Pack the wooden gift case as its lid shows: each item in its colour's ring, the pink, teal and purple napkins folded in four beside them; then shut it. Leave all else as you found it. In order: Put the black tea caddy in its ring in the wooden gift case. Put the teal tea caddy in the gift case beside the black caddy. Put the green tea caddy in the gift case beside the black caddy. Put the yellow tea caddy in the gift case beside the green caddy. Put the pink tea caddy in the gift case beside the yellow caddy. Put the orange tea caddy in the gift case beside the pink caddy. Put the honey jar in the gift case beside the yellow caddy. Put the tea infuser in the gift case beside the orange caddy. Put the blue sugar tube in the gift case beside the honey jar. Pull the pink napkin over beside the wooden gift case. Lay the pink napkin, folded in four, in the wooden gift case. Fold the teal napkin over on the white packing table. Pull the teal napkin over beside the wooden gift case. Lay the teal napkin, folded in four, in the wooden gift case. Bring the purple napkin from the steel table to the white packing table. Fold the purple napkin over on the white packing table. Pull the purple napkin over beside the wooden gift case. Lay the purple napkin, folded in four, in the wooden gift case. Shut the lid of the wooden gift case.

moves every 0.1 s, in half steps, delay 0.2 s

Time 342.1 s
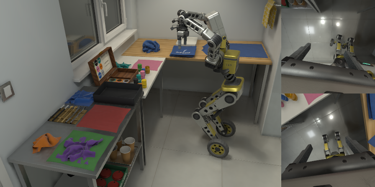C529 R582659805500600500548500588110e650625821 L571650709500600500548500588110e622629670

hold
B500500506
B500500520
B500500538
R500500498 L502500498 B500500551
L502500498 B500500557
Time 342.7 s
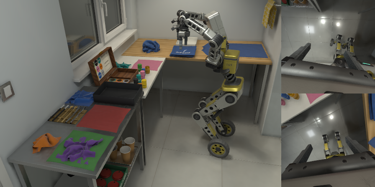C529 R580659800500600500543500590110e646625820 L574650703500600500543500590110e627629667

R500500498 B500500554
B500500543
B500500526
R500500502 B501500509
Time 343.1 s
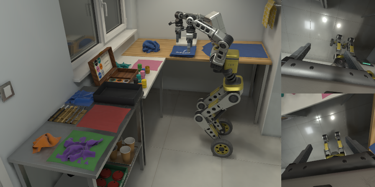C529 R574659784500600500528500596110e636625814 L584650688500600500528500596110e642630661

R501500504 L498500502 B507500500
B517500499
B528500500
B537500500
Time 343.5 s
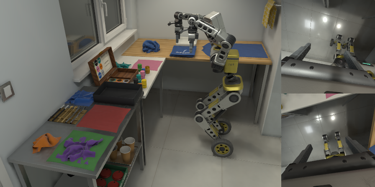C529 R571659784500600500526500596110e632625815 L583650688499600500526500597110e640630662

B545500500
B552500500
B558500501
B562500501
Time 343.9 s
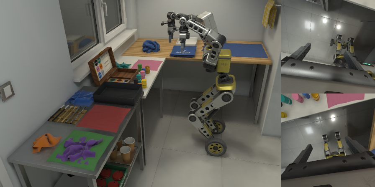C529 R552659789500600500526500596110e614625820 L564650693500600500526500597110e622630667

B565500500
B566500500
B566500501
B564500501
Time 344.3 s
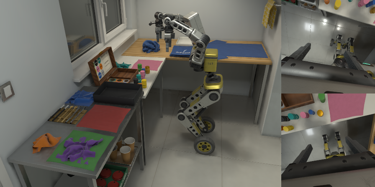C529 R524659796500600500526500597110e586625828 L536650700500600500526500597110e594630675

B561500500
B556500500
B550500500
B542500500
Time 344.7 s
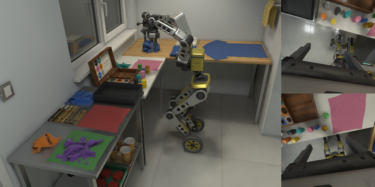C529 R497659803500600500526500597110e559625835 L509650707500600500526500597110e568629682

B533500500
B524500500
B515500500
hold
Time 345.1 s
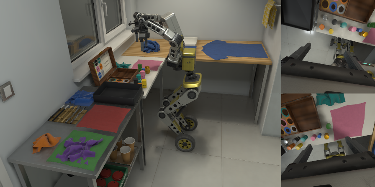C529 R482660807500600500526500597110e544625839 L494650711500600500526500597110e553629686

hold
B500500500
R500496500 L500496500
R498484500e500484500 L498484500e500484500
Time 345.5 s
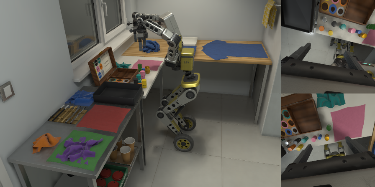C529 R481659808500600500526500597110e543625839 L493650711500600500526500597110e551629686

R500468500e500466500 L500468500e500466500
R500456500e500458500 L502456500e498456502
R500450500e497460497 L500450500e499456504
R500452500e497462497 L498452500e497458503
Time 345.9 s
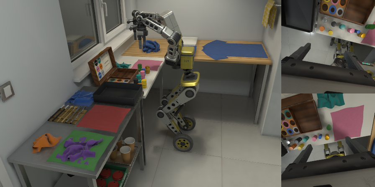C529 R481653808500600500526500597110e543619839 L493643711500600500526500597110e551623686

R500460500e498462500 L500460500e498460500
R500462500e500460500 L500462500e500460500
R500462500e500460500 L500462500e500460500
R500462500e500460500 L500462500e500462500
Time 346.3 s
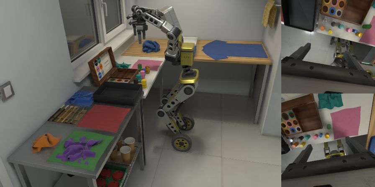C529 R481643808500600500526500597110e542610839 L493633712500600500526500597110e551614687

R500462500e500460502 L500462500e500462498
R500470500e503458503 L500470500e503464495
R500484500e503470503 L500486500e503476493
hold
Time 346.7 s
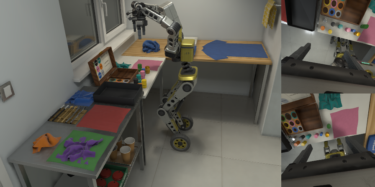C529 R481635808500600500526500597110e542601839 L493625712500600500526500597110e551605687

hold
L500498500
hold
hold
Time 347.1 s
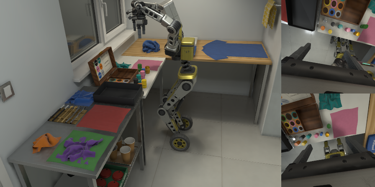C529 R481634808500600500526500597110e543600839 L493625712500600500526500597110e551605686

L500500498
L500504490502496500500
L501510477502492502500
R500500500 L503516465504488501500
L502524454506486501500
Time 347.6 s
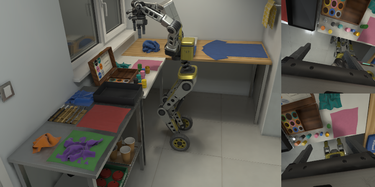C529 R481634808500600500526500597110e543600839 L493626710500600501524499597110e552606684

L503534446508482500500e517532466
L501544440510480500500e520540461
L501556438510478498500
L499570439512478497500
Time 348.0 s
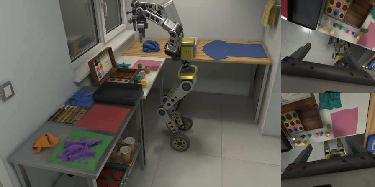C529 R481634808500600500526500597110e543600839 L493632699499600506512494599110e555613676

L496580446513480495500
L493590457513484493500e498574453
L488598472510488492500e488582455
L483604487508492492500e480582463
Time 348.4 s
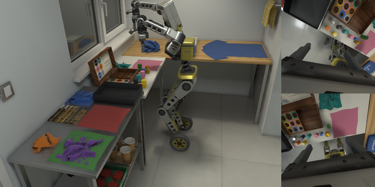C529 R481634808500600500526500597110e543600839 L493649687500599516496484599110e557628666

L479604505508496492500e471582469
L474600522507502492500e460578476
L470594539503506493500e450572484
L466584552499510494500e441564492
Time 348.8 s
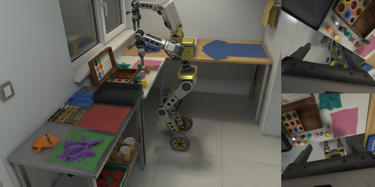C529 R481634808500600500526500597110e543600839 L489672685505597524490476597110e551647659

L467574563497514497500e434554500
L468562568494516499500e433546504
L471550572491518504500e435534510
L475540571489518506500
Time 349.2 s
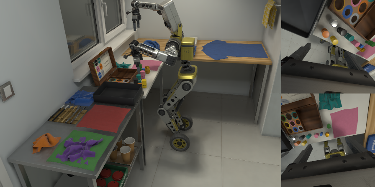C529 R481634808500600500526500597110e543600839 L481690698511597522497478597110e537659658

L478532566489518506500
Re500498500 L480524560488518509500e445506520
L485518552488516511500e453496520
L486512548488516511500e456492522
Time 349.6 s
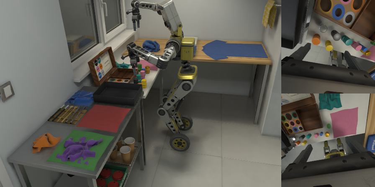C529 R481634808500600500526500597110e543600839 L476698713509599513512486598110e524663662

Re500498502 L488510539490514508500e463490518
L492506528492510508500e475490516
L494502520493506508500e482496510
L497502513497504505500e488498509
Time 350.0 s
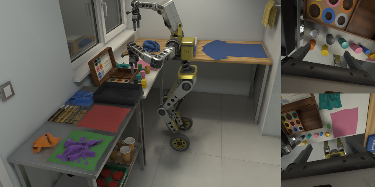C529 R481634808500600500526500597110e543599839 L473701722503600503523497597110e515661666

L499500506498502500500e495496503
hold
L500500500
hold
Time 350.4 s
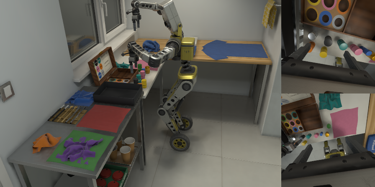C529 R481634808500600500526500597110e543600839 L472701725500600500526500597110e514661667

hold
L502512500500500502483
L504526499500500502467
L506540501
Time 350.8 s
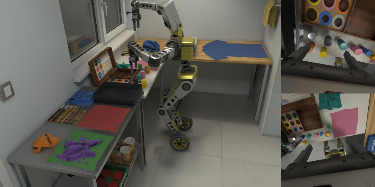C529 R481634808500600500526500597110e543600839 L473702725500600500526500597101e514661667

L506550501500502500483
L506554501
L504550499
L502544500
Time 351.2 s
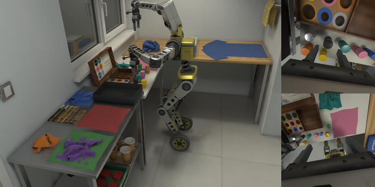C529 R481634808500600500526500597110e543600839 L474713725500600500527500596060e516663666

L502538500
L500536500
L500536500
L500532500
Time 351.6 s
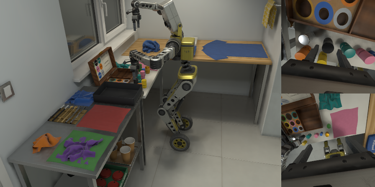C529 R481634808500600500526500597110e543600839 L474722725500600500527500596060e516665666

L500526500
L500520500
L500512500
hold
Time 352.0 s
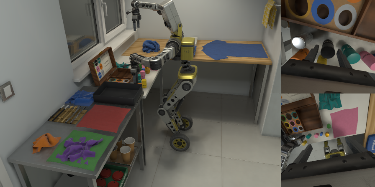C529 R481634808500600500526500597110e543600839 L474728725500600500527500596060e516666666

L500502500
L500500500500500500472
hold
hold
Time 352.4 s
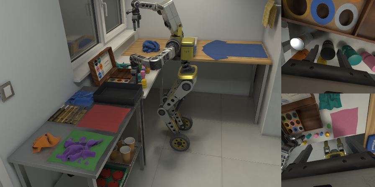C529 R481634808500600500526500597110e543600839 L474729725500600500527500596042e516666666

hold
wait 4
L500488500
L500476500
L500460500
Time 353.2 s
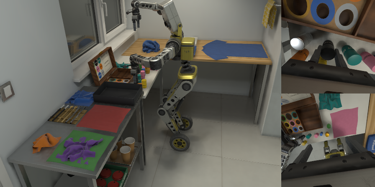C529 R481634808500600500526500597110e543600839 L474727725500600500527500596041e516666666

L500450500
L500450500500498498500
L498454500
L488464501
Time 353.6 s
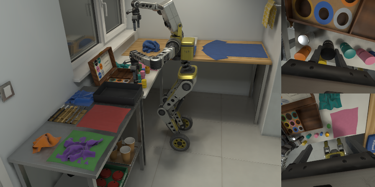C529 R481634808500600500526500597110e543600839 L474718725500600500526500597041e516664666

L476472503
L462480506
L450484507e472490520
L442492506e466490524
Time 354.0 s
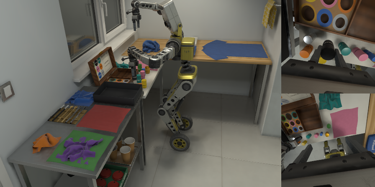C529 R481634808500600500526500597110e543600839 L469711725501600500526500597041e512663668

L438498507e463492528
L428502509
L418502510
L412504511
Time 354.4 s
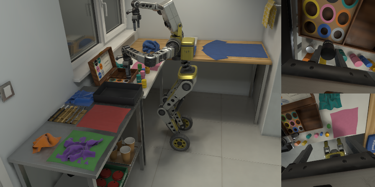C529 R481634808500600500526500597110e543600839 L455710727501600500526500597041e504661674

L408504512
L410504511
L414504510
L422504509
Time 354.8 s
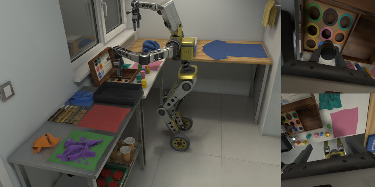C529 R481634808500600500526500597110e543600839 L435711729501600500526500597041e492662686

L432506507
L448506505
L464508504
L478512503
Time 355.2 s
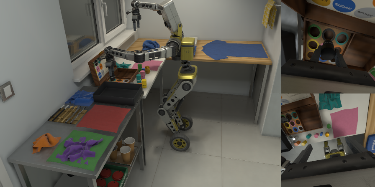C529 R481634808500600500526500597110e543600839 L420712731501600500526500597041e485662699

L488516503
L492518502
L494520499
L496518501
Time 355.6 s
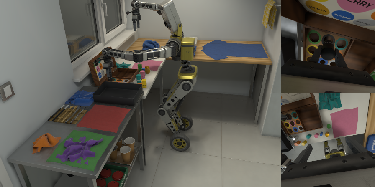C529 R481634808500600500526500597110e543600839 L417715731500600500526500597041e483663703

L496514501
hold
hold
hold
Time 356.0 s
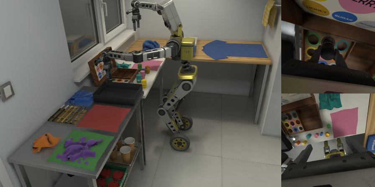C529 R481634808500600500526500597110e543600839 L416718731500600500526500597041e483665704

L500502500
L500506500
L500510500500502502500e499498496
L500512500e501500496
L500510500500500500500e500502500
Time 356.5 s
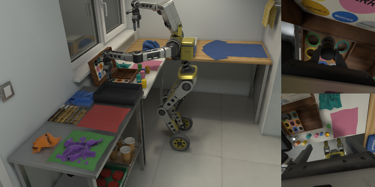C529 R481634808500600500526500597110e543600839 L416720731500600500526500596041e483665703

L500510500
L500510502
L500510500
L500510500
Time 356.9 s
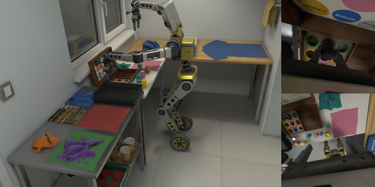C529 R481634808500600500526500597110e543600839 L416722731500600500526500596041e483666703

L500510500
L500510500
L500510500
L500510500
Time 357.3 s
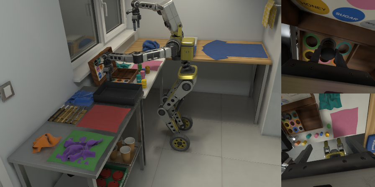C529 R481634808500600500526500597110e543600839 L416724731500600500526500596041e483667703

L500510500
L500510500
L500512500
L500512500
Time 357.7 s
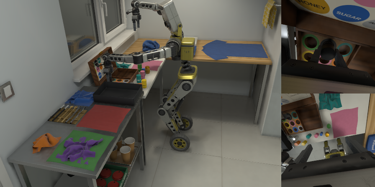C529 R481634808500600500526500597110e543600839 L416727731500600500526500596041e483668703

L500500500
hold
hold
hold
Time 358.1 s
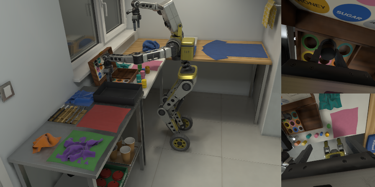C529 R481635808500600500526500597110e543600839 L416727731500600500526500596041e483668703

hold
hold
L500500500500500500510
hold
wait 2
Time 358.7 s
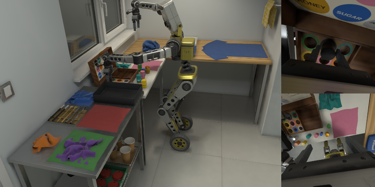C529 R481634808500600500526500597110e543600839 L416727731500600500526500596051e483668703

hold
L500494500
L500482500
L500470500
L500460500
L500462500
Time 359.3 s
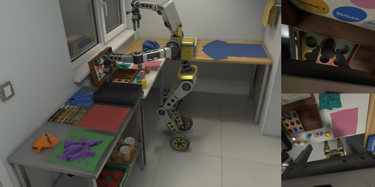C529 R481634808500600500526500597110e543600839 L416723731500600500526500596051e483666703

L500470500
L500484500
L500494500
hold
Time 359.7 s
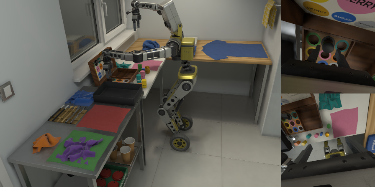C529 R481634808500600500526500597110e543600839 L416716731500600500526500596051e483664703

hold
L504500501
L513500503
L524500505
L532500507500500498503
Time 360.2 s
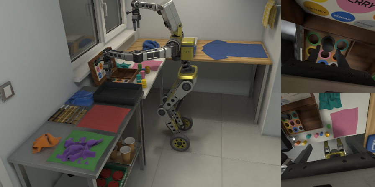C529 R481634808500600500526500597110e543600839 L417716732500600500526500596051e483664702

L543500509
L553500509
L559500510502498500500
L564500513e526498458
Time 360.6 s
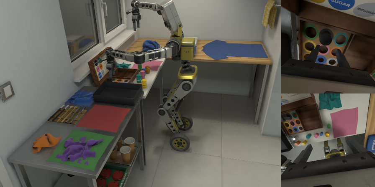C529 R481634808500600500526500597110e543600839 L427716734500600500526500596054e487664694

L568502514e523496462
L573502515e525496466
L575500514
L577500516
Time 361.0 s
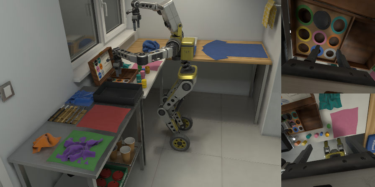C529 R481634808500600500526500597110e543600839 L442717737500600500525500597054e493664685

L575502516
L573502515500500498503
L570502513
L568502514
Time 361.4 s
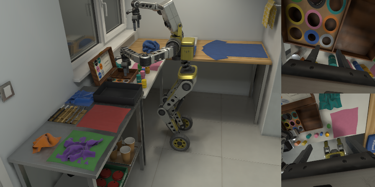C529 R481634808500600500526500597110e543600839 L459717740500600500525500597056e498664680

L562502513
L555502510
L547502510
L539502508
